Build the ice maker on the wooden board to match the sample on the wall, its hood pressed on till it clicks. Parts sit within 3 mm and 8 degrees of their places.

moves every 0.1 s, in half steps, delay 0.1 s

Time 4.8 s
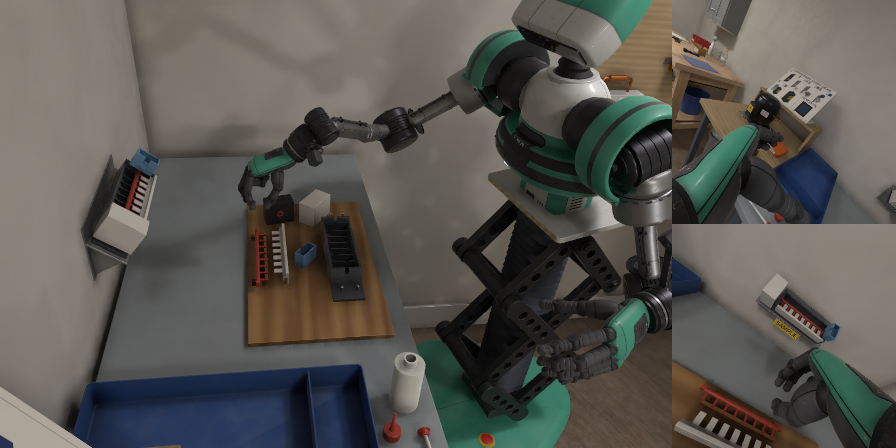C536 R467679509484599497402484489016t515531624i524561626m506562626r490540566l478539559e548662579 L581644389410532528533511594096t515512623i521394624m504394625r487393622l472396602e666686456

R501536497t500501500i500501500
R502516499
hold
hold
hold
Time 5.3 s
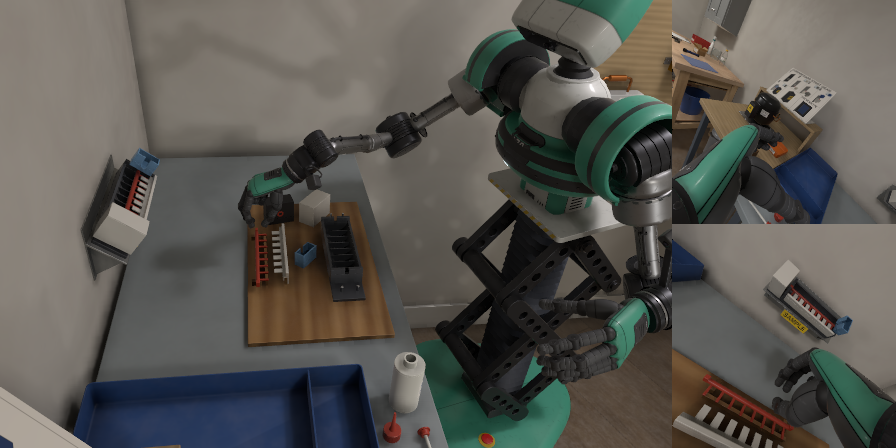C536 R467688509483599498402483489013t515533624i524561625m506561626r490541566l478539559e550665579 L581644389410532528533511594096t515512623i521394624m504394625r487393622l472396602e666686456

R496520495500498500500
R492542490
R491560488500498500500
R491562488
R495546493
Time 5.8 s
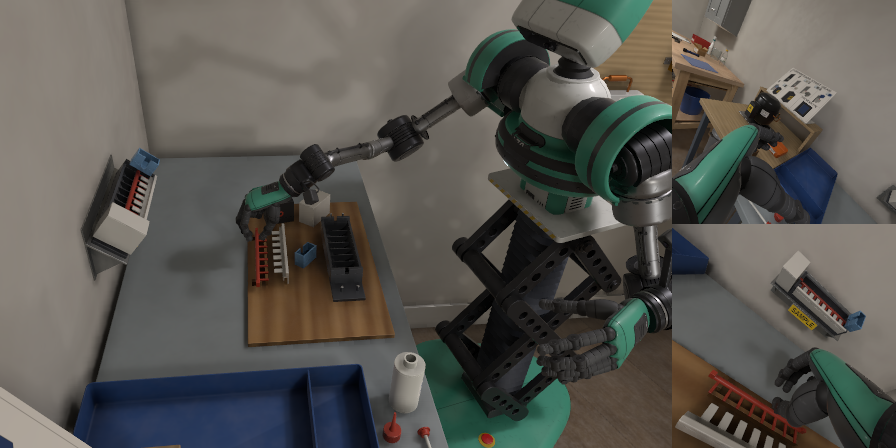C536 R466698507483599498402483487013t515533624i524561625m506561626r490541566l478539559e551666577 L581644389410532528533511594096t515512623i521394624m504394625r487393622l472396602e666686456

R499524498
R501512502
R500506500
R500502500
hold
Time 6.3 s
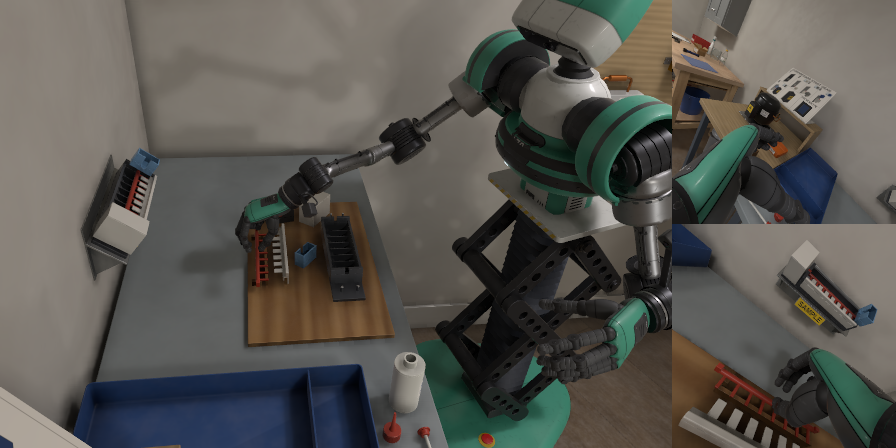C536 R465703506483599498402483487013t515533624i524561625m506561626r490541566l478539559e552667576 L581644389410532528533511594096t515512623i521394624m504394625r487393622l472396602e666686456

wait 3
R500502500
R501508502
R503510501
R503510503
R501510502
R501512502
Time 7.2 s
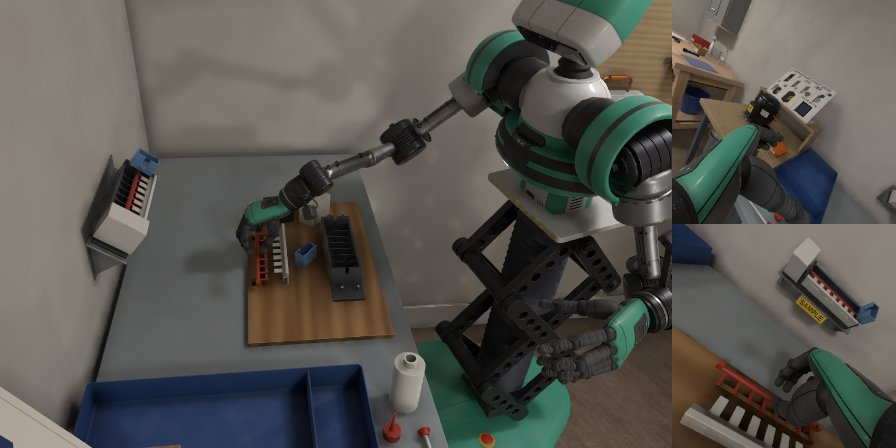C536 R466706507483599498402483487013t515533624i524561625m506561626r490541566l478539559e553668576 L581644389410532528533511594096t515512623i521394624m504394625r487393622l472396602e666686456

R500512500
R500512500
R500510500
R497506499
R493502498
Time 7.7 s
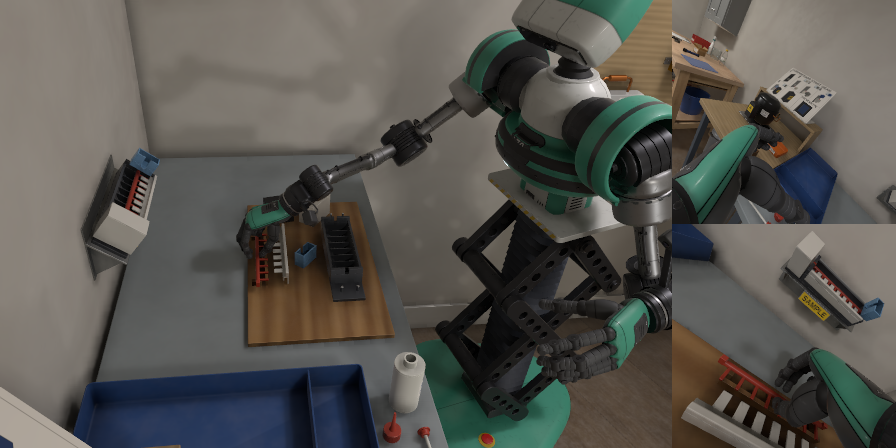C536 R465709507483599498402483487013t515533624i524561625m506561626r490541566l478539559e554669576 L581644389410532528533511594096t515512623i521394624m504394625r487393622l472396602e666686456

R496504500
R500506500t500502500i500497500m500497500
R503506501t500504500i500495500m500495500
R504502500i500495500m500495500e496496506
R503498501t500504500i500494500m500494500e496496506
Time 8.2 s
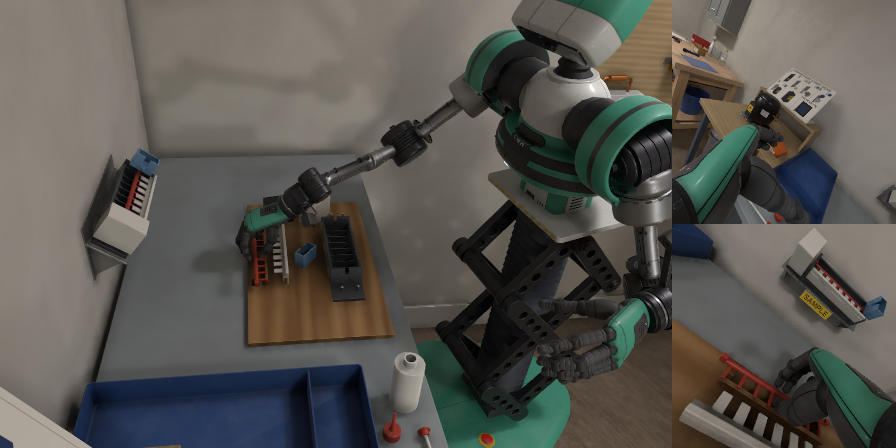C536 R465710507483599498402483487008t515535624i524558626m506558626r490541566l478539559e553668576 L581644389410532528533511594096t515512623i521394624m504394625r487393622l472396602e666686456

Rt500499500i500494500m500500499
Rt500506498i499497499m500497498
Rt502517494i498493497m500493496r500500498l501501498
Rt503527489i497490494m499488494r500500497
Rt504528488i497488494m499487493l501501497
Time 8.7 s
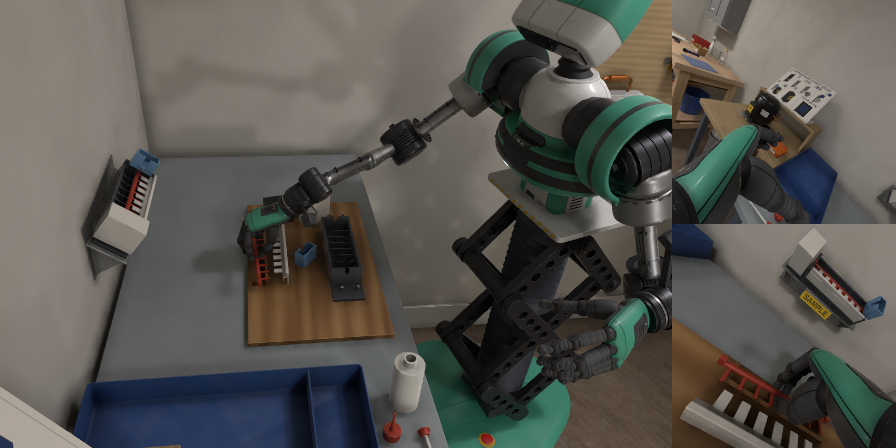C536 R465710507483599498402483487005t515536624i524555626m506556625r490541565l478539559e553668576 L581644389410532528533511594096t515512623i521394624m504394625r487393622l472396602e666686456

R500496500i497487494m499486493r500500497
R502486499i498486494r500500497l501500498
R506472500t503526488l500500498
R520446503r500500497l500500498
R543426507
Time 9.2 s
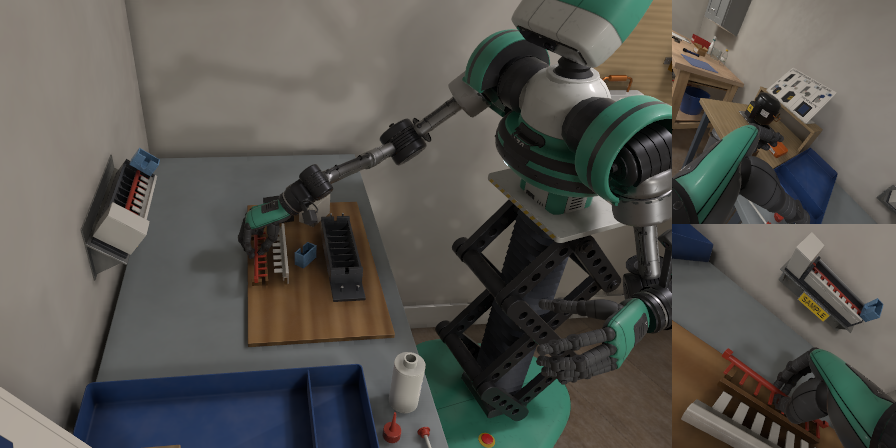C536 R466707507483598498402483487003t516537624i525555625m507555625r490541561l479540555e553668577 L581644389410532528533511594096t515512623i521394624m504394625r487393622l472396602e666686456

R573434511501500502500r500501497l500501498
R597458512499500503500
R610482514499500503500e536526550
R615494516501500504500r500501498l500501498e538524550
R615500516e540524545
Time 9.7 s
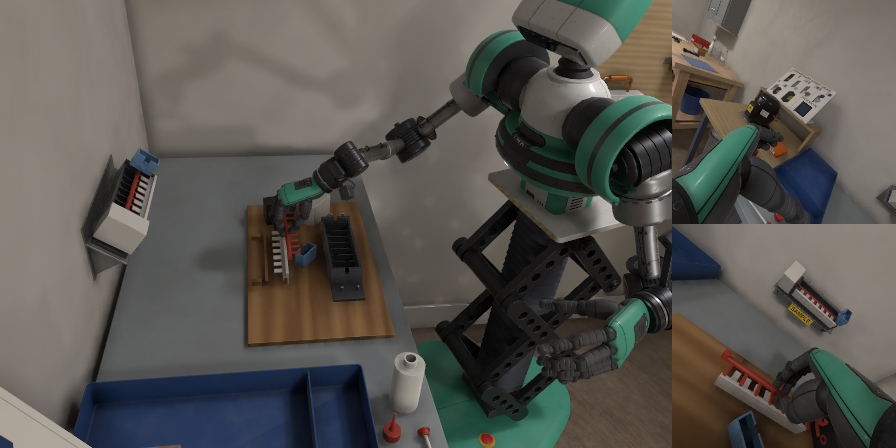C536 R486693510480598497403480488003t516538624i525555625m507556625r490541558l478541553e559672588 L581644389410532528533511594096t515512623i521394624m504394625r487393622l472396602e666686456

R612504513501500502500e542520537
R594510511501500502500e539516530
R572518509e533514524
R543526505500500500500e523510515 L500500500
R520526503e514506510
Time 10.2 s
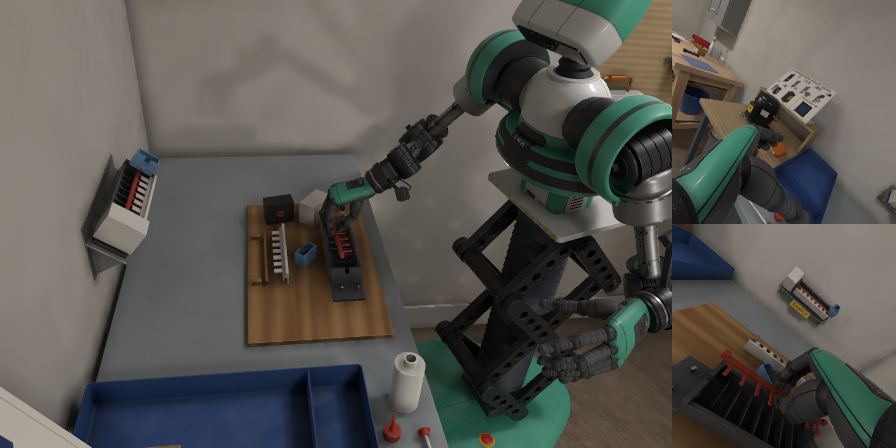C536 R514695514477597497403477488003t516538624i525555625m507556625r490542556l478542551e570678599 L581644389410532528533511594096t515512623i521394624m504394625r487393622l472396602e666686456

R506516500
R502508499
R500504500
hold
hold
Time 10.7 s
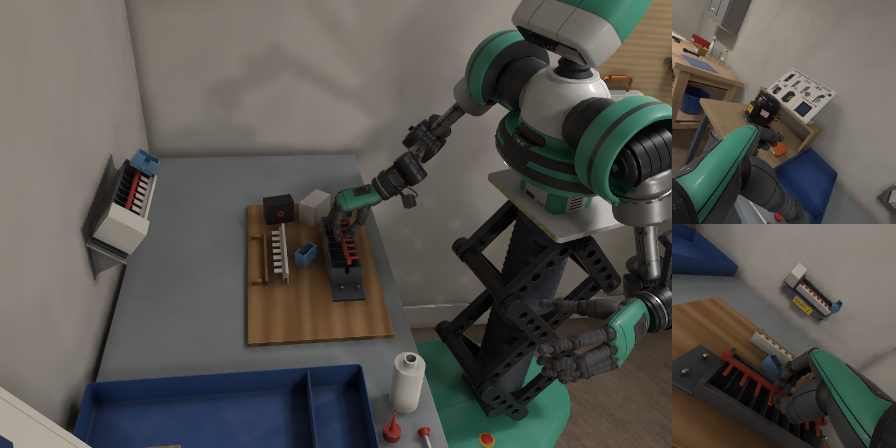C536 R515699514477597497403477488003t516538624i525555625m507556625r490542556l478542551e571679599 L581644389410532528533511594096t515512623i521394624m504394625r487393622l472396602e666686456

hold
hold
R500502500503502503500
R503506501509506507500
R504508500509506507500
R502508499506504504500
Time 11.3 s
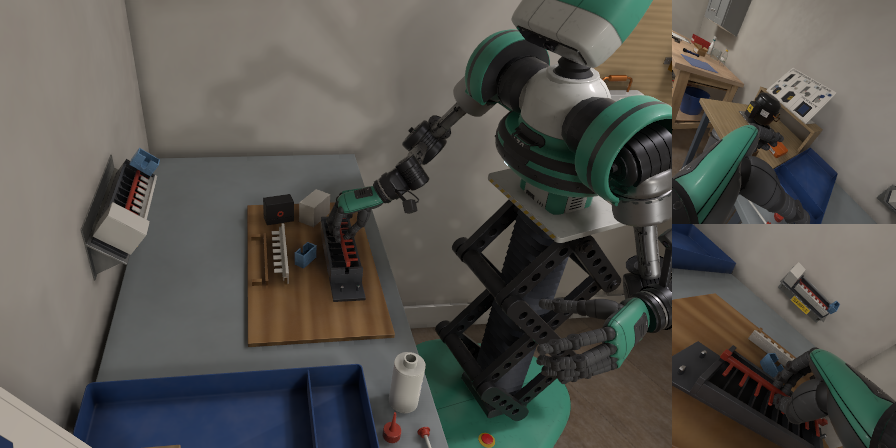C536 R515700514473596502404474490003t516538624i525555625m507556625r490542556l478542551e571679598 L581644389410532528533511594096t515512623i521394624m504394625r487393622l472396602e666686456

R500508500
R498504501
R496502501
hold
R497502499
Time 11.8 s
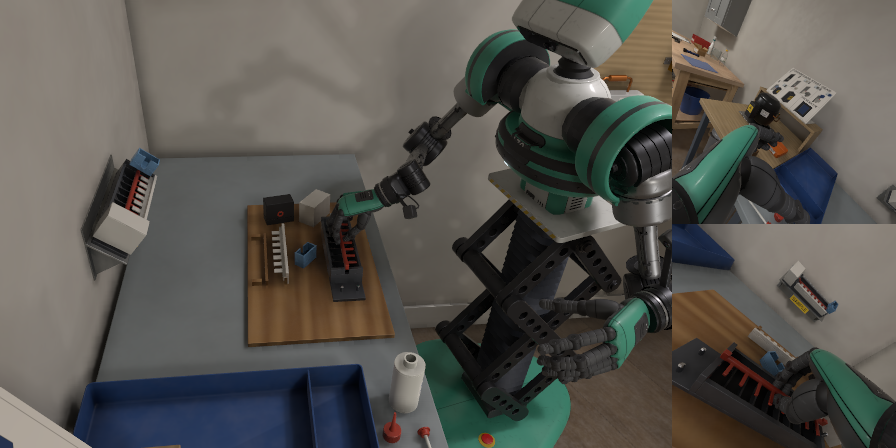C536 R515701514473596503404473490003t516538624i525555625m507556625r490542556l478542551e571679597 L581644389410532528533511594096t515512623i521394624m504394625r487393622l472396602e666686456

R498502501
R500504500
R500504500t504526488r499501500
R500506500
R500508500
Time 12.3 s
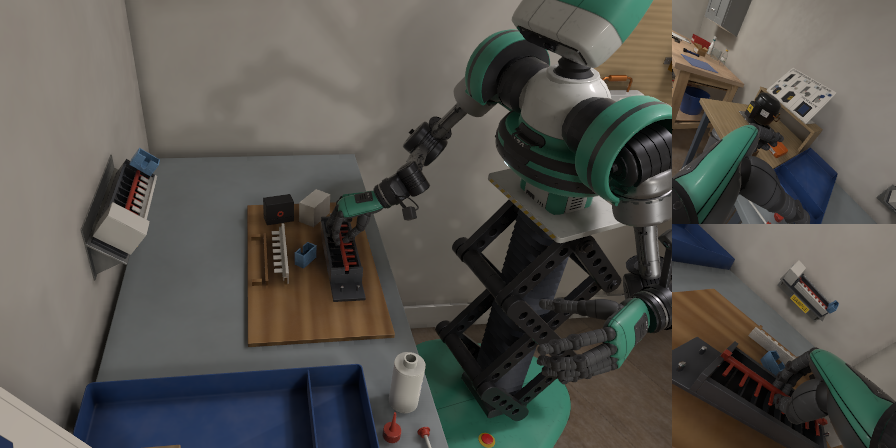C536 R515702514473596503404473490003t516537624i525555625m507556625r490543556l478542551e572680597 L581644389410532528533511594096t515512623i521394624m504394625r487393622l472396602e666686456

R500510500
R500510500
hold
hold
hold
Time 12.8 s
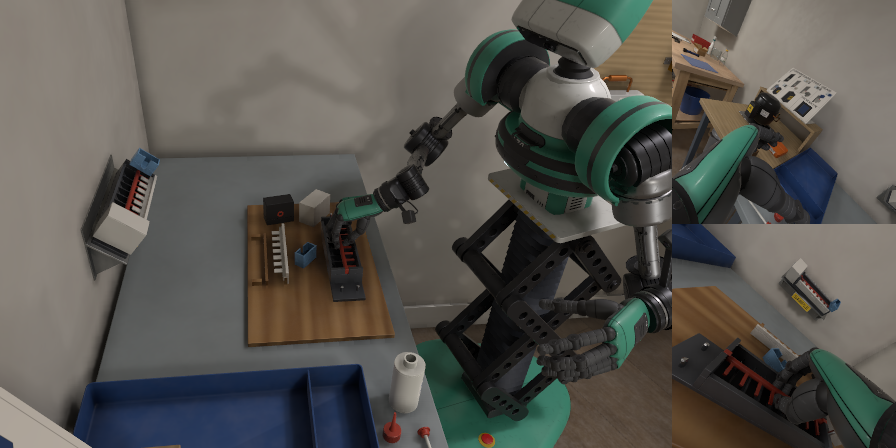C536 R515704514473596503404473490003t516537624i525555625m507556625r489543556l478542551e572680597 L581644389410532528533511594096t515512623i521394624m504394625r487393622l472396602e666686456

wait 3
R500498500
hold
hold
Rt504525489i496487495
R500498500t502512496i498494498m499493497
Rt500499500i501500500m500500501
R500498500i500501500m500501500
R500498500t500499500i500502500m500502500
R500496500t500499499i500502499m500502499
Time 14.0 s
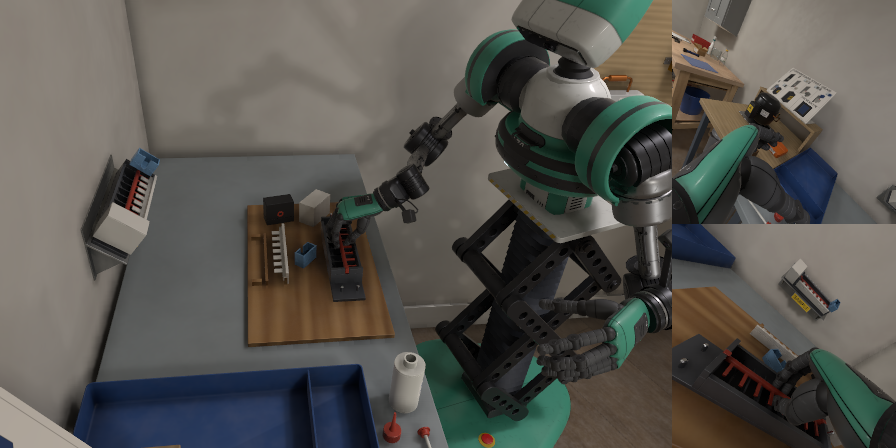C536 R515704514473596503404473490007t516535624i525557626m507557626r489543556l478542551e572680597 L581644389410532528533511594096t515512623i521394624m504394625r487393622l472396602e666686456

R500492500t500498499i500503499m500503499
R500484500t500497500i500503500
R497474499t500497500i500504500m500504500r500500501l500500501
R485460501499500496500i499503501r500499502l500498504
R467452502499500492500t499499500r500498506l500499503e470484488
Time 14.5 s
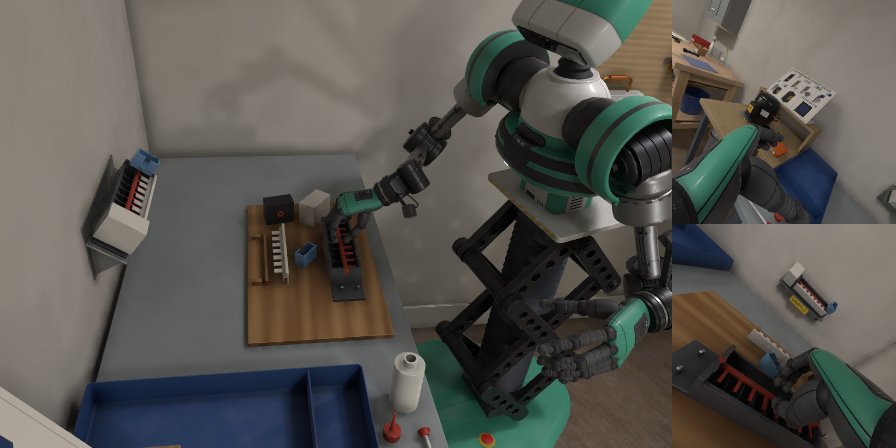C536 R513698514474596503404474490015t516532624i525561625m507562625r489542557l478541552e570679596 L581644389410532528533511594096t515512623i521394624m504394625r487393622l472396602e666686456

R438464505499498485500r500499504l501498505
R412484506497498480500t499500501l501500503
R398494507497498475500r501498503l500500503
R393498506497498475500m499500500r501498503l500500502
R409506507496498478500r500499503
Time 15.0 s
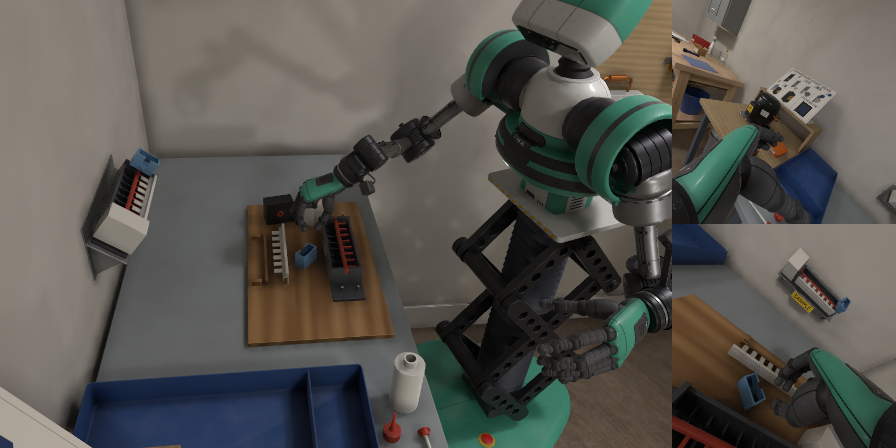C536 R491694515493600501401493489016t515531625i524562626m507562625r490539563l478540557e559673589 L581644389410532528533511594096t515512623i521394624m504394625r487393622l472396602e666686456

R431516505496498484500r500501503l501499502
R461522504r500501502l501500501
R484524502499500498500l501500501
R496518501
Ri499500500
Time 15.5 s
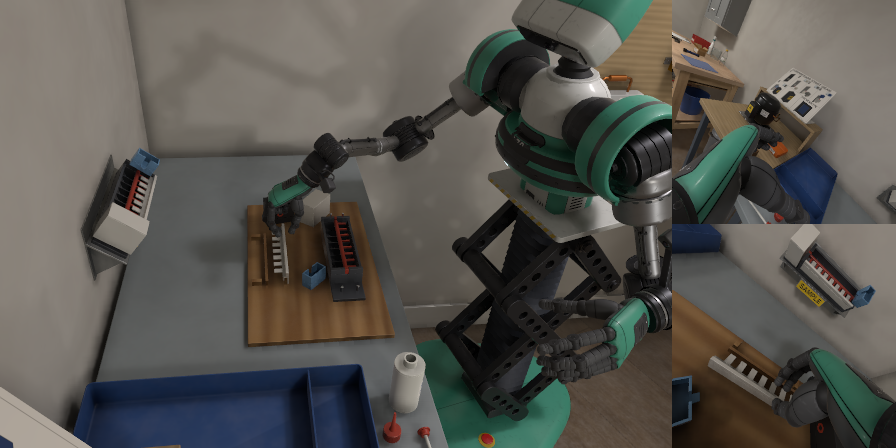C536 R481698516501600500401501488016t515531625i524562626m506562625r490540566l479539559e556670585 L581644389410532528533511594096t515512623i521394624m504394625r487393622l472396602e666686456

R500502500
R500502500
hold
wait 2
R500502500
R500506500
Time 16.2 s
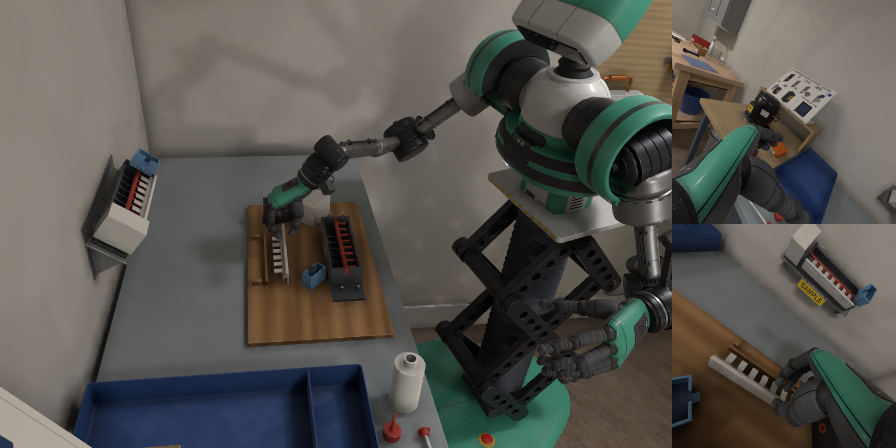C536 R481699516501600500401501488016t515531625i523562626m506562625r490540566l479539559e556670585 L581644389410532528533511594096t515512623i521394624m504394625r487393622l472396602e666686456

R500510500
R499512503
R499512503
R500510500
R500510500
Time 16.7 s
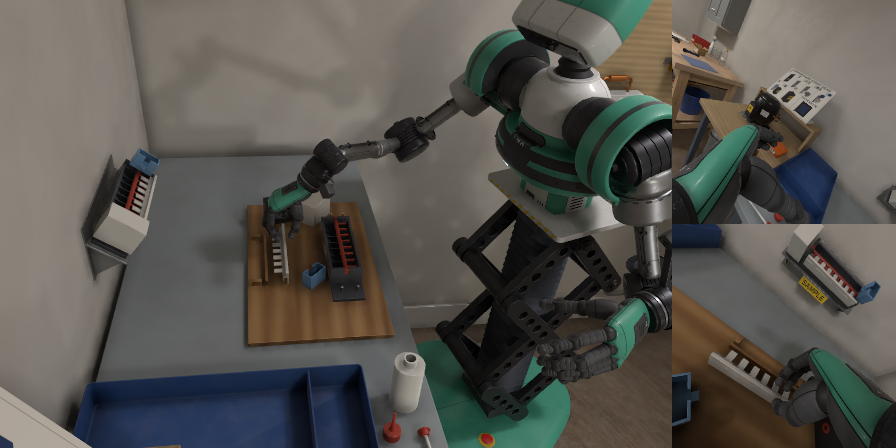C536 R481702516501600500401501488016t515531625i523562626m506562625r490540566l479539559e557671585 L581644389410532528533511594096t515512623i521394624m504394625r487393622l472396602e666686456

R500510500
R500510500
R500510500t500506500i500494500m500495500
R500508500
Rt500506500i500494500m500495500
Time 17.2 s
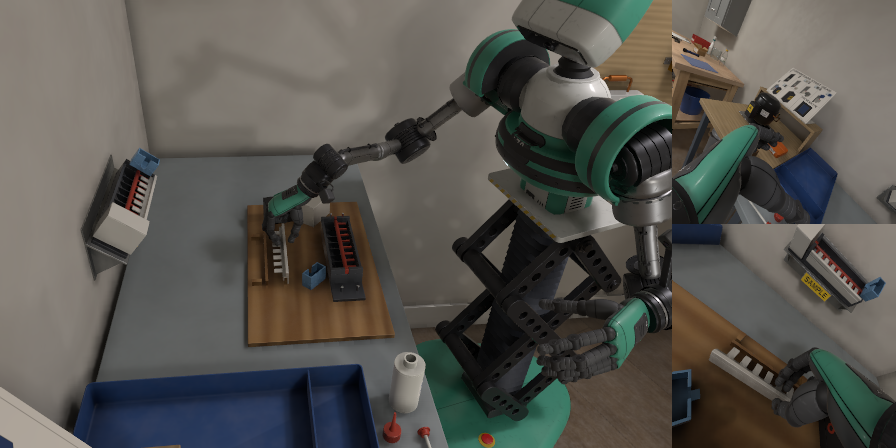C536 R481705516501600500401501488015t515532625i523562626m506562625r490540566l479539559e557672585 L581644389410532528533511594096t515512623i521394624m504394625r487393622l472396602e666686456

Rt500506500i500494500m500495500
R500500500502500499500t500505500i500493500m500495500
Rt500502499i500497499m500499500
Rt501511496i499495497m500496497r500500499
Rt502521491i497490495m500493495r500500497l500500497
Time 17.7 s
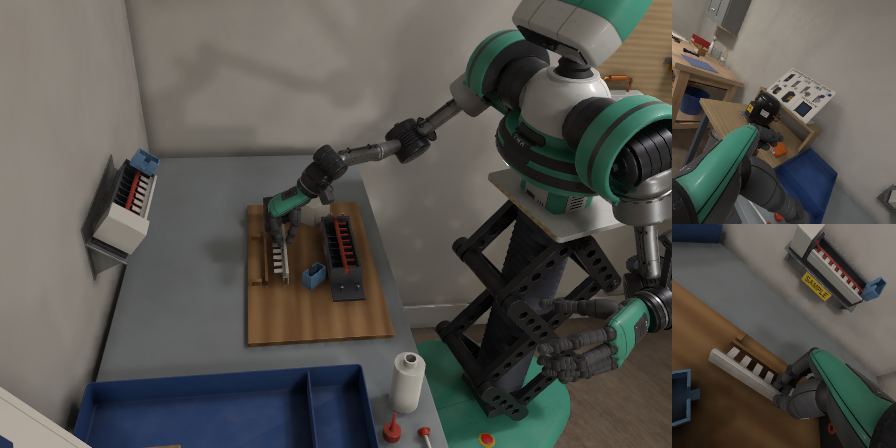C536 R481705516501600500401501488004t515537626i524555627m506556626r490540566l479539559e557672585 L581644389410532528533512594096t515512623i521394624m504394625r487393622l472396602e666686456

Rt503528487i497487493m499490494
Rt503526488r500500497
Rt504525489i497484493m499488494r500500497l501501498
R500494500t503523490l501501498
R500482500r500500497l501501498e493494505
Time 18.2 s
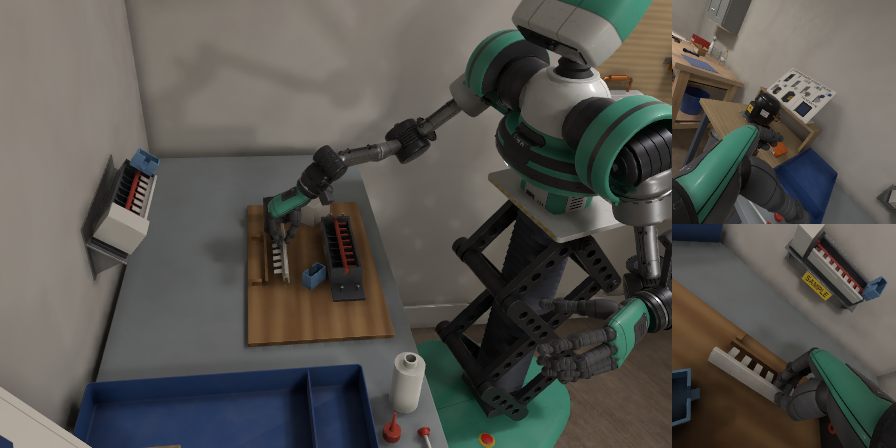C536 R481705516501600501401501488001t515540624i525556626m505556625r490540562l479540556e557672585 L581644389410532528533511594096t515512623i521394624m504394625r487393622l472396602e666686456

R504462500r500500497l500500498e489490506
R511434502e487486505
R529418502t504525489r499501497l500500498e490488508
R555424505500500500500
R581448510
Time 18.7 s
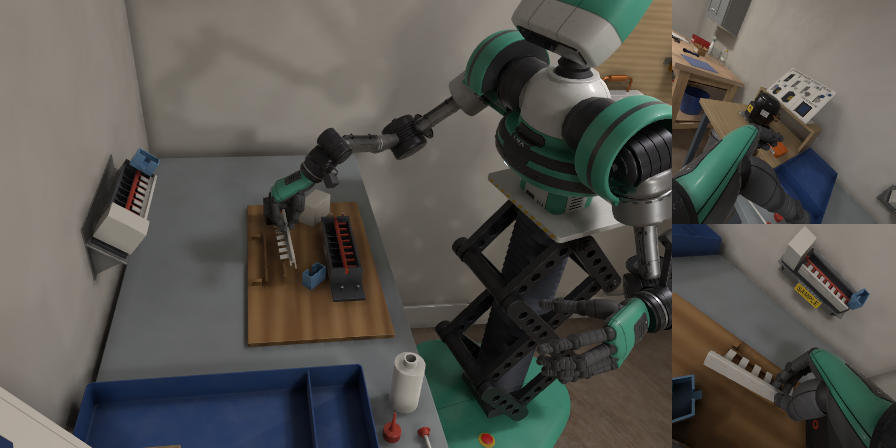C536 R484692516500600500401500488001t515540624i526554626m506556625r490540558l479540553e555669586 L581644389410532528533512594096t515512623i521394624m504394625r487393622l472396602e666686456

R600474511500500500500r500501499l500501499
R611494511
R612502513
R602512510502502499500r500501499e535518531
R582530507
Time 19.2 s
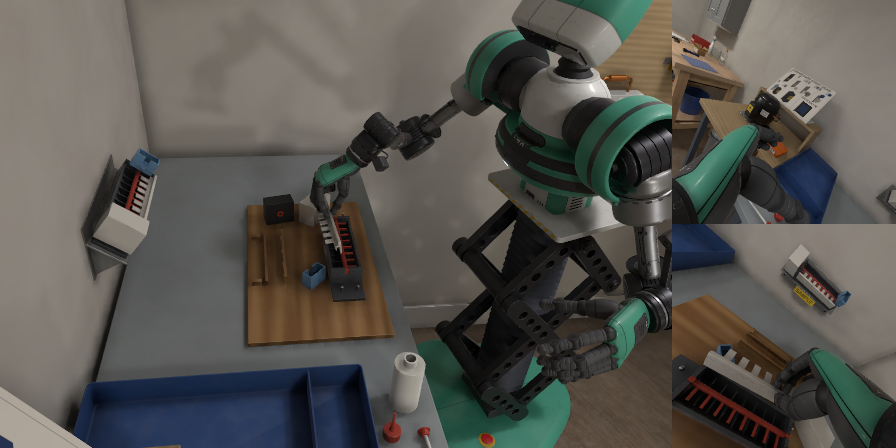C536 R510685519499600500401499488001t515540624i526555626m506556625r490542557l478542551e563674594 L581644389410532528533511594096t515512623i521394624m504394625r487393622l472396602e666686456

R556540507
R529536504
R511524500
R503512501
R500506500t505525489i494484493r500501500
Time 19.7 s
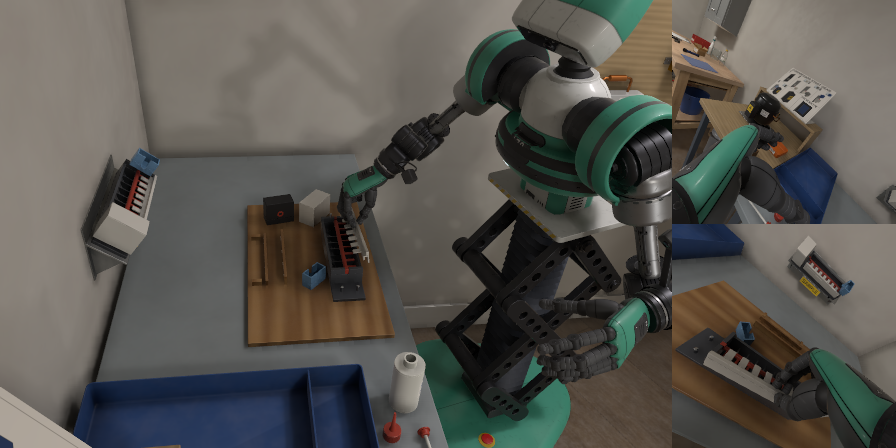C536 R523693521499600500401499489001t515540624i526555626m506556625r490542556l478542551e570677600 L581644389410532528533511594096t515512623i521394624m504394625r487393622l472396602e666686456

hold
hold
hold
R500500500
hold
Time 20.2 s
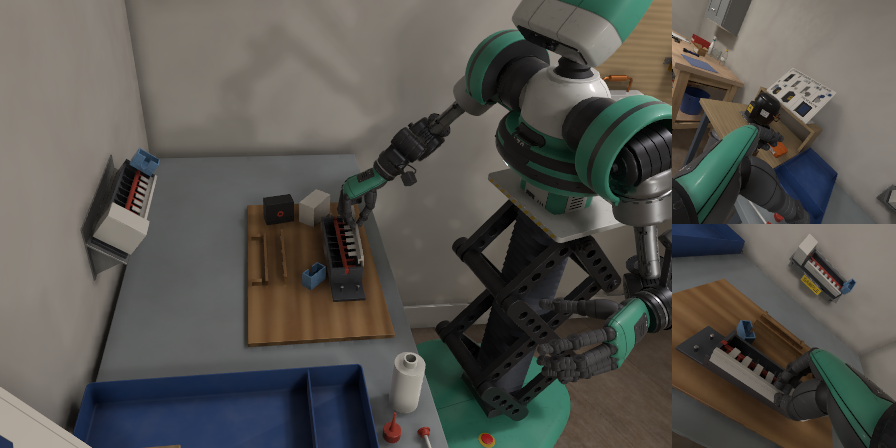C536 R523694521500600500401500489001t515540624i523555626m506555625r490543556l478542551e570677600 L581644389410532528533511594096t515512623i521394624m504394625r487393622l472396602e666686456

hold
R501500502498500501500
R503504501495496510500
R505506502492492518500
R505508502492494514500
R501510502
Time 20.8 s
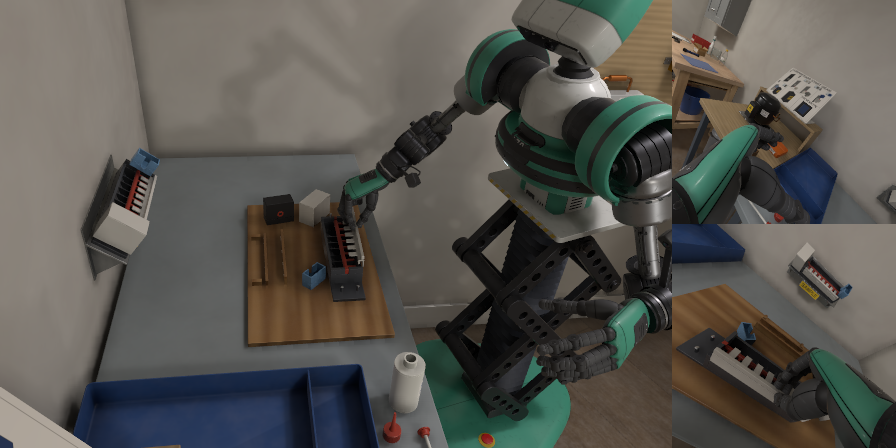C536 R523695521493600497401493486001t515540624i523555626m506555625r490543556l478542551e572677604 L581644389410532528533511594096t515512623i521394624m504394625r487393622l472396602e666686456

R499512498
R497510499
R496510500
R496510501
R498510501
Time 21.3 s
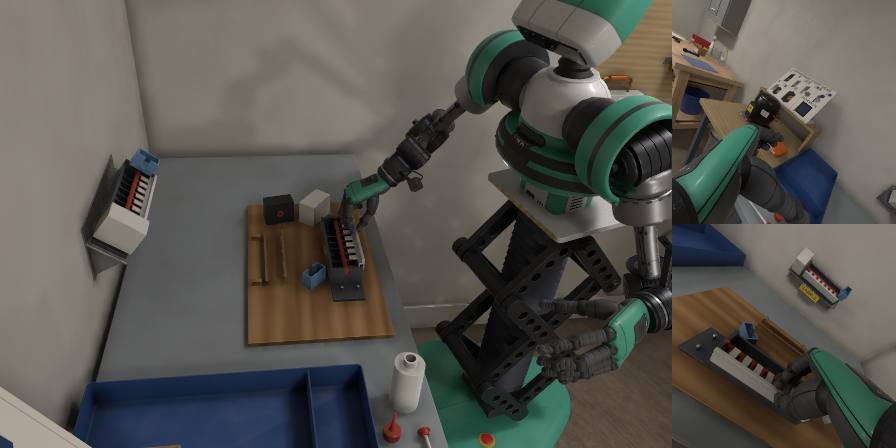C536 R523698521491599495402490485001t515540624i523555626m506555625r490543556l478542551e574677606 L581644389410532528533511594096t515512623i521394624m504394625r487393622l472396602e666686456

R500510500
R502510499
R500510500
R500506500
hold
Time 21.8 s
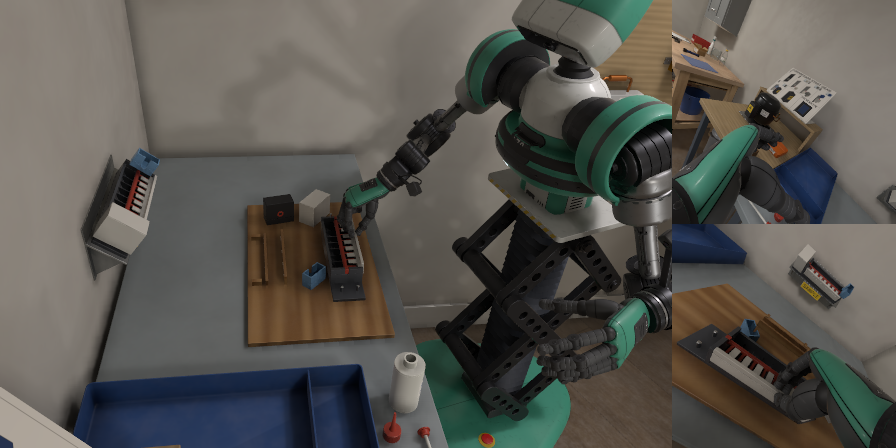C536 R523701521491599495402490485001t515540624i523555626m506555625r490543556l478542551e575677606 L581644389410532528533511594096t515512623i521394624m504394625r487393622l472396602e666686456

hold
R500498500t503516494i498489496m499493497
Rt501504499i500497499m500498499
Rt500499500i500501500m500501500
R500498500t500499500i500502500m500502500
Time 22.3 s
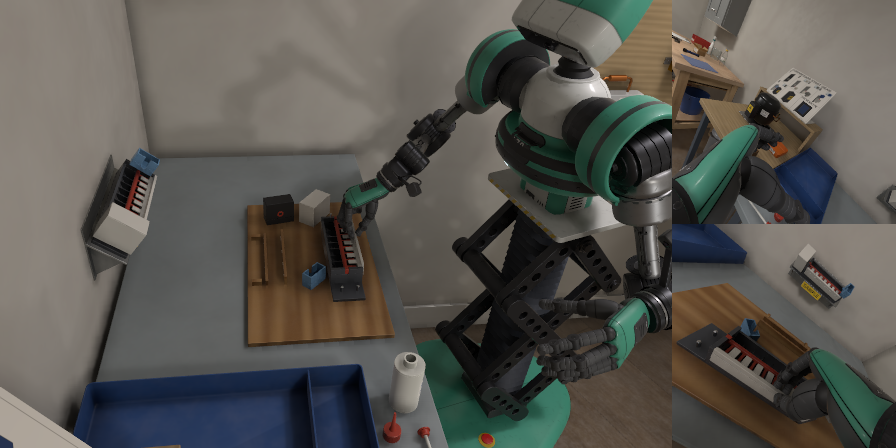C536 R523701521491599495402490485003t515538625i524556626m506556625r490543556l478542551e575677606 L581644389410532528533511594096t515512623i521394624m504394625r487393622l472396602e666686456

R500496500t500499500i499502500m500502500
R500492500t500498500i499502500m500502500
R500482500t500494500i499506500m500506500r500499502l500499501
R497472499501502502500t500498499i500502499m500502500r500498504l500498504
R487466494505510502500t500494500i501506499m500507500r500499503l500499503
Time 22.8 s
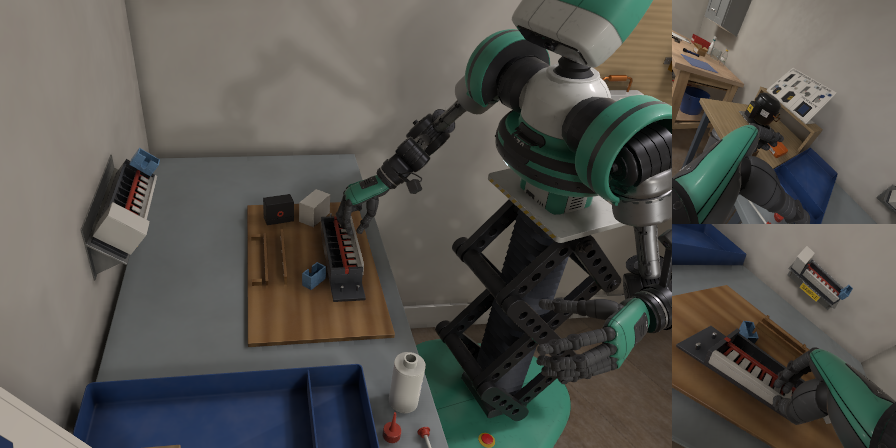C536 R523698521491599495402490485012t515534625i523561626m506561625r490542557l478541552e575677606 L581644389410532528533511594096t515512623i521394624m504394625r487393622l472396602e666686456

R476466488510520505500t500490500i501509499m500510500r500499507l501498504
R460480479515534507500t500484500i500515500m500516500r500499505l501498503
R444494472522544507500t500486500i500513500r500499505l501498503
R437498468526550505500m500507500l500500502e448484385
R434498467526552505500r500500502e461480374
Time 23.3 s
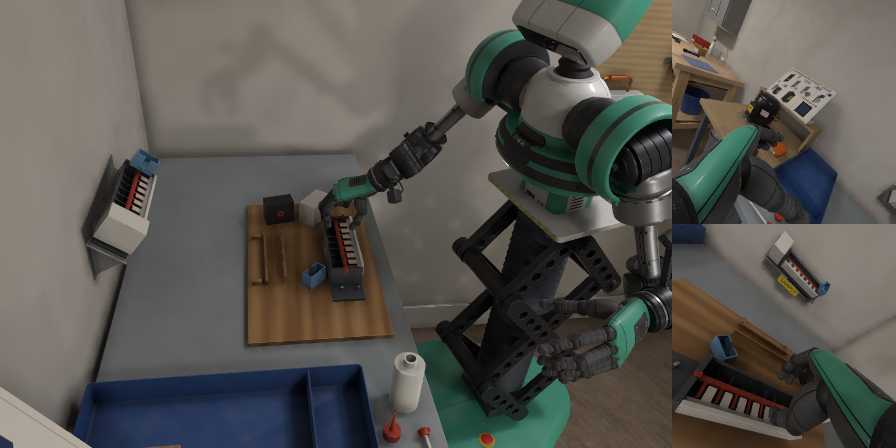C536 R511693516487598516403485517044t515518624i524577625m506577625r490540565l479538558e563677582 L581644389409532528533511594096t515512623i521394624m504394625r487393622l472396602e666686456

R432496468526550505500l500501501e500490353
R437502470526548501500l500500501e519484347
R451518474523540498500l500500501e503464379
R460530479518532497500e483452421
R473532491511520500500e482462458
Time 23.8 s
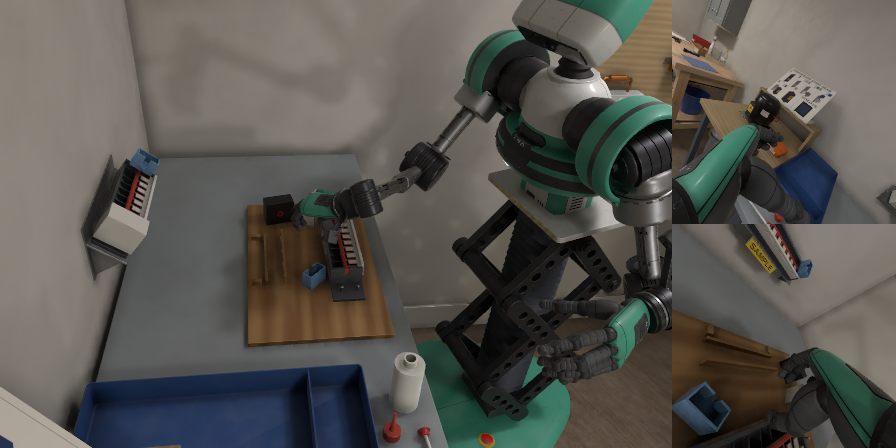C536 R496695509499592540417477550046t515516624i524578625m506578625r490540566l478539559e562669548 L581644389409532528533511594096t515512623i521394624m504394625r487393622l472396602e667686456

R487528499504508500500e491482486
R496518501e494494502
R500508500e493498505
Re494498507
hold
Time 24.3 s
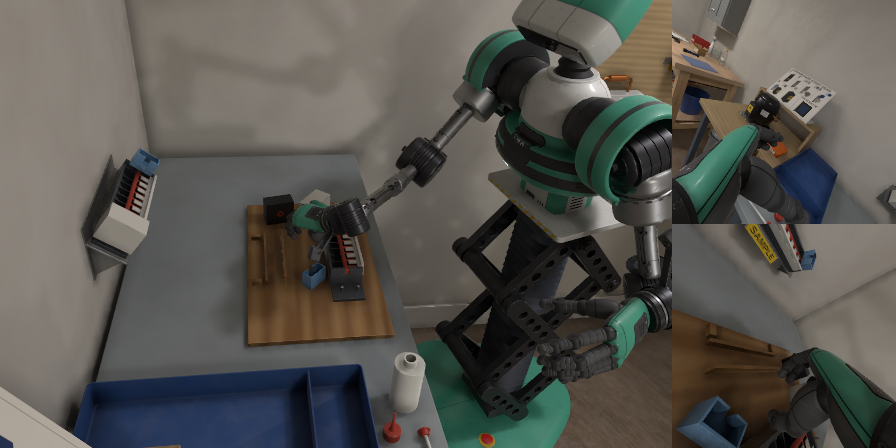C536 R494699508500591542418476553046t515516624i524578625m506578625r490540566l478539559e560666547 L581644390410532528533512594096t515512623i521394624m504394625r487393622l472396602e666686456

hold
hold
hold
R502488495494502500500t500502500i500499500m500499500
R504476483487502501500t500505500i500498500m500498500r500500498l501501499
R511480462472502500500t500502500i500499500m500499500r499500500l501500500
